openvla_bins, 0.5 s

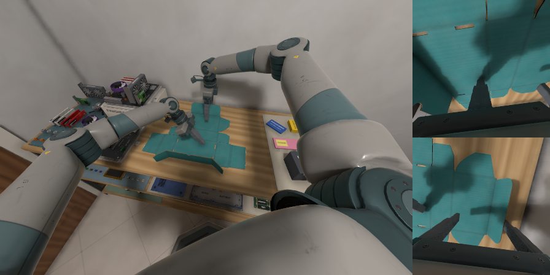R 17 -163 847, -1 66 75, 20 -74 65, 128. L -23 22 745, 54 62 57, 20 -75 62, 0. Base. Head -24 50. Camera 607, 0 -64 -77

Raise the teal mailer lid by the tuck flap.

127 131 125 128 128 128 255 128 128 128 128 128 128 0 128 128 128 128 128
